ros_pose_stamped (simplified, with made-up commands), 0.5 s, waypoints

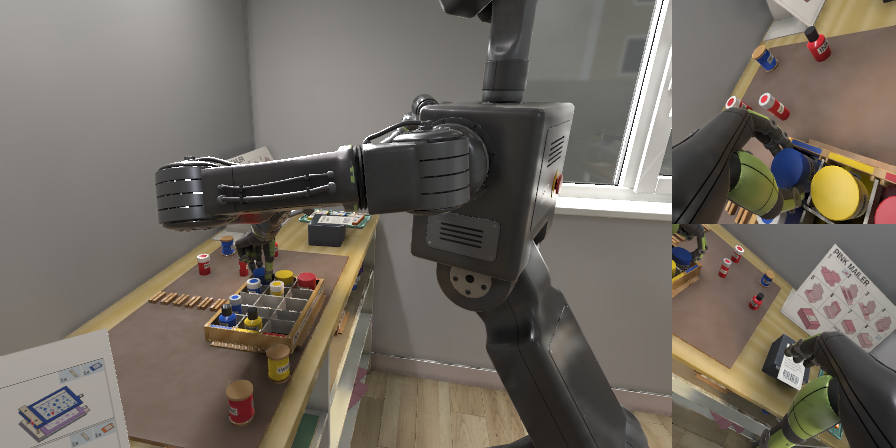R 402 -302 1050, -1 0 -100, 92 40 -1, 96, tips 15 -12 123, 21 106 124, 4 106 125, -13 107 122, -28 104 102. L 516 85 867, -1 0 -100, -96 27 1, 39, tips 15 -19 124, 24 -73 125, 6 -73 125, -10 -43 56, -22 -42 51. Base. Camera -159 684 1301, 56 -76 -33, -80 -60 0
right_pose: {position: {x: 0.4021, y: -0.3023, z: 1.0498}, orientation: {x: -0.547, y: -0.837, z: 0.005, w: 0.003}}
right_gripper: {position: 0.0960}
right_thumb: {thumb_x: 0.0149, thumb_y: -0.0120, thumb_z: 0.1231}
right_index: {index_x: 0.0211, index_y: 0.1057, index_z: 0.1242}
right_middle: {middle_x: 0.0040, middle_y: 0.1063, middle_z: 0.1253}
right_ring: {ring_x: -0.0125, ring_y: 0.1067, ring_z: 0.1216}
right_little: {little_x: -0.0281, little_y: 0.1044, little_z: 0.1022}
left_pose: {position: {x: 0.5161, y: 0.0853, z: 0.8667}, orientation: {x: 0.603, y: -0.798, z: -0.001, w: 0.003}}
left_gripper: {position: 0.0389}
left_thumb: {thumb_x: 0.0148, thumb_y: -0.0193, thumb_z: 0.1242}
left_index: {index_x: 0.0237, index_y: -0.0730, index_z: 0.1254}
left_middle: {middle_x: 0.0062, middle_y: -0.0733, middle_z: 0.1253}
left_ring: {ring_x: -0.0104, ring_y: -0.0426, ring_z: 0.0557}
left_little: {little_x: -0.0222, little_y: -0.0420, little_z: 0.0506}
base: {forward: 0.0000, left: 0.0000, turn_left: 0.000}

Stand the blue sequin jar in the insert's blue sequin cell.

right_pose: {position: {x: 0.4021, y: -0.3019, z: 1.0498}, orientation: {x: -0.547, y: -0.837, z: 0.005, w: 0.003}}
left_pose: {position: {x: 0.5161, y: 0.0853, z: 0.8647}, orientation: {x: 0.603, y: -0.798, z: -0.001, w: 0.003}}
left_gripper: {position: 0.0492}
left_thumb: {thumb_x: 0.0147, thumb_y: -0.0141, thumb_z: 0.1245}
left_index: {index_x: 0.0238, index_y: -0.0778, index_z: 0.1255}
left_middle: {middle_x: 0.0062, middle_y: -0.0789, middle_z: 0.1256}
left_ring: {ring_x: -0.0103, ring_y: -0.0418, ring_z: 0.0573}
left_little: {little_x: -0.0216, little_y: -0.0415, little_z: 0.0509}
base: {forward: -0.0003, left: 0.0002, turn_left: 0.000}
